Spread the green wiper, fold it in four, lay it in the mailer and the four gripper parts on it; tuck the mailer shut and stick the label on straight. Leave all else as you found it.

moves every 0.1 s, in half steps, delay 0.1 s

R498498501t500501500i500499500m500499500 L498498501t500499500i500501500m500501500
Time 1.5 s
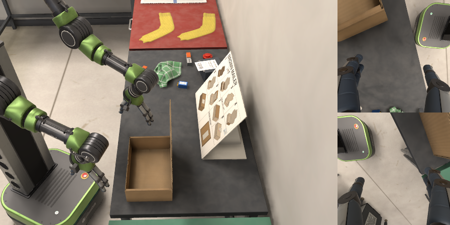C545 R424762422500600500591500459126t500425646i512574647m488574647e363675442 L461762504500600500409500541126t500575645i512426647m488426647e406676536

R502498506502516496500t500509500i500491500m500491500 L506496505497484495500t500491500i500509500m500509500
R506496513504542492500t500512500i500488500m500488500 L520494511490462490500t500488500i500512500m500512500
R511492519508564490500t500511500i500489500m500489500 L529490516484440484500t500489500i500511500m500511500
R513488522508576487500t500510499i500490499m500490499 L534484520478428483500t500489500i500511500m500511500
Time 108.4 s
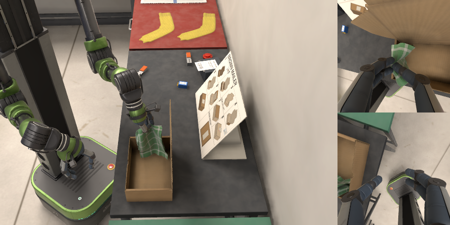C545 R420749423516598494411512456050t500466646i512533647m488532646e344722484 L479738468526591532503533406000t500505645i512493648m488493645e425711539

L498502553
L498508518
L498512484
L501512456
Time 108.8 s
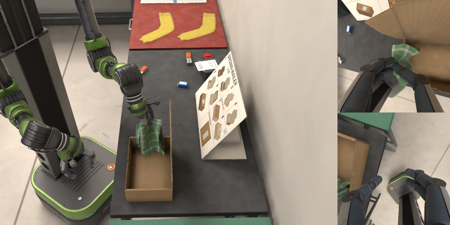C545 R420749423516598494411512456050t500466646i512533647m488532646e344722484 L479737477527590534504534406000t500505645i512493648m488493645e423713544

L502510440
L502510437
L501508436
L501508438
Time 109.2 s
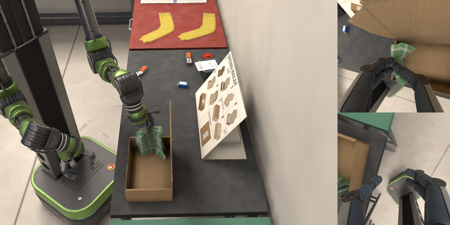C545 R420749423516599494411512456050t500466646i512533647m488532646e344722484 L479740467526590535504535406000t500505645i512493648m488493645e425710538

L500508437
L501508438
L502510440
L501520460
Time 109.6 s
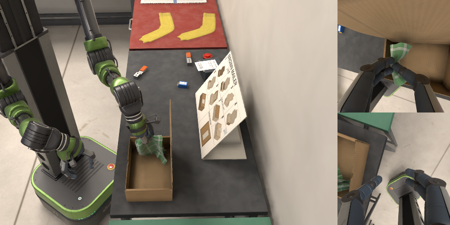C545 R420749423516598494411512456050t500466646i512533647m488532646e344722484 L480741458526590535504535406000t500505645i512493648m488493645e427705530

L499530481497502500500
L499532508493502500500
L498528528487500499500
L499524540483500500500
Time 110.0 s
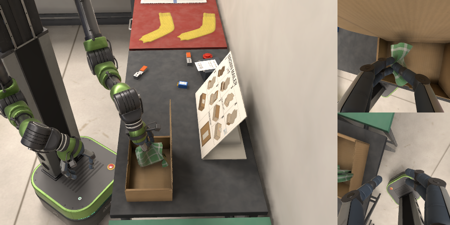C545 R420749423516598494411512456050t500466646i512533647m488532646e344722484 L480746453526591533503533406000t500505645i512493648m488493645e428704527

L498520543482500498500
L499514533487500499500
hold
hold
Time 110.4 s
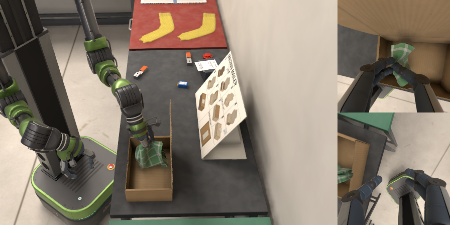C545 R420749423516598494411512456050t500466646i512533647m488532646e344722484 L480749458527593525504525403000t500505645i512493648m488493645e425710537

hold
hold
hold
hold
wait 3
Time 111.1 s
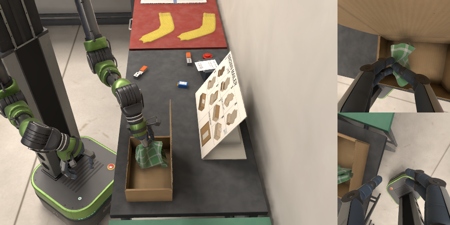C545 R420749423516598494411512456050t500466646i512533647m488532646e344722484 L480749459527593525504525403000t500505645i512493648m488493645e425710537

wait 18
L500456510494500499500
L498414518488500501500
L497380524486500500500
L498370528484500502500
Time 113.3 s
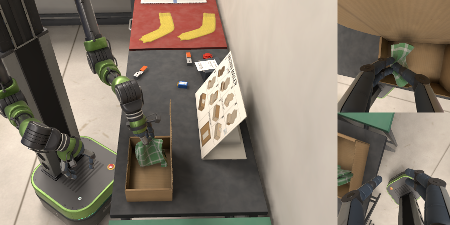C545 R420749423516599494411512456050t500466646i512533647m488532646e344722484 L480744459527594522504522403000t500505645i512493648m488493645e425710538

L499372530484500499500
L499380537486500500500
L497408561490500500500
L495440587
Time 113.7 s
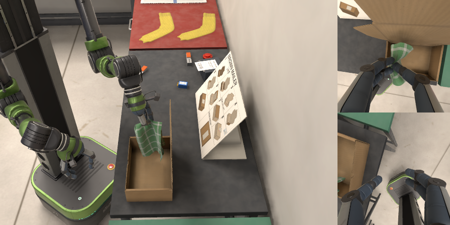C545 R420749423516598494411512456050t500466646i512533647m488532646e344722484 L479723464527595513503513401000t500505645i512493648m488493645e426711539

L495474611
L494494624500500500500
L495512618
L495530601
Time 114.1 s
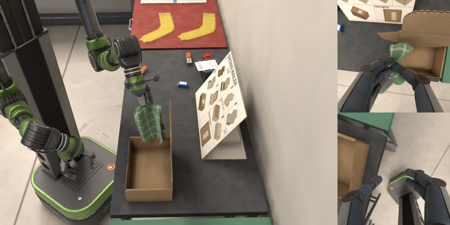C545 R420749423516598494411512456050t500466646i512533647m488532646e344722484 L479716479527596510503510401000t500505645i512493648m488493645e425714547

L497556566
L497580531
L498594501
L499594481
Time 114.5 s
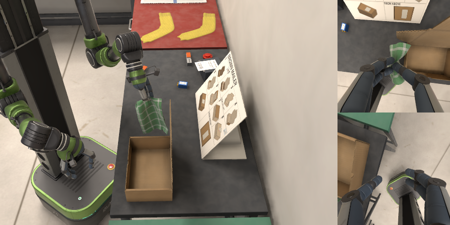C545 R420749423516598494411512456050t500466646i512533647m488532646e344722484 L478724492527596510503510401000t500505645i512493648m488493645e419719559

L500586458
L500576441
L501566428
L501562421
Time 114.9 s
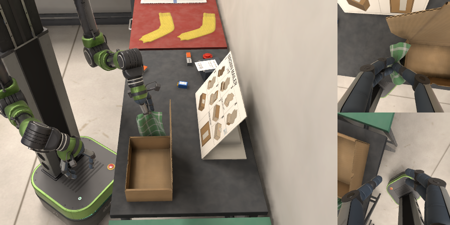C545 R420749423516598494411512456050t500466646i512533647m488532646e344722484 L478737488527596511503511401000t500505645i512493648m488493645e416719561

L500560420497500500500
L501558418494500499500
L501558418492500499500
L501556418490500500500
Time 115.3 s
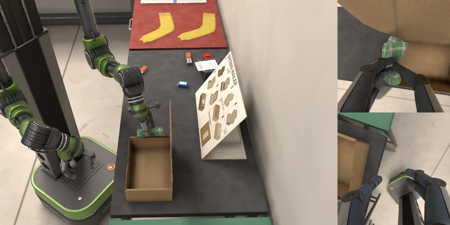C545 R420749423516599494411512456050t500466646i512533647m488532646e344722484 L479748475527596511504511401000t500505645i512493648m488493645e419718555

L500554417487500499500
L500554417487500499500
L501552418487500499500
L502550423487500499500
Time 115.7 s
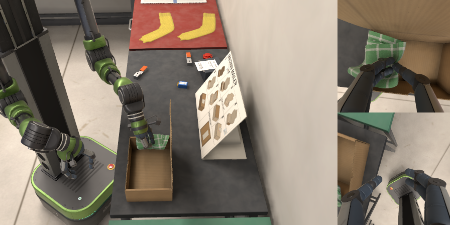C545 R420749423516598494411512456050t500466646i512533647m488532646e344722484 L479758459527596506504505400000t500505645i512493648m488493645e421715548

L502544430487500499500
L501538436487500499500
L501534443487500499500
L500532448487502499500
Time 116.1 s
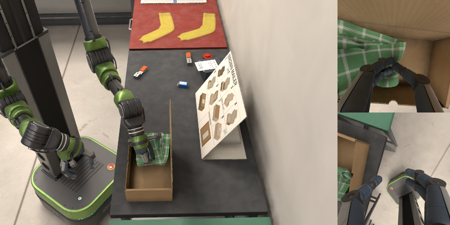C545 R420749423516598494411512456050t500466646i512533647m488532646e344722484 L480766446527596500504499400000t500505645i512493648m488493645e424712541

L500530448486502500500
L502530450486500500500
L502530450486500500500
L501528453487500499500
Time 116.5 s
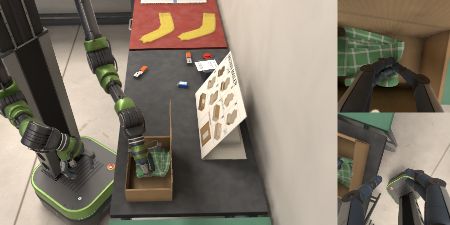C545 R420749423516598494411512456050t500466646i512533647m488532646e344722484 L480772437527596493504492400000t500505645i512493648m488493645e426709535

L499520467
L500508483494500499500
hold
hold
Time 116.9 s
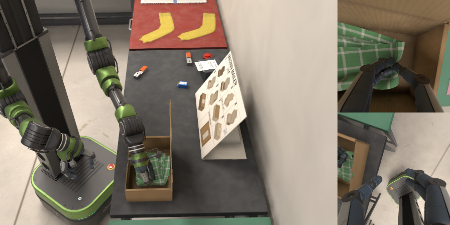C545 R420749423516598494411512456050t500466646i512533647m488532646e344722484 L480776431528595489504487401000t500505645i512493648m488493645e427706530

hold
L497506502492496513500
L494512502487490526500
L492514503485486530500
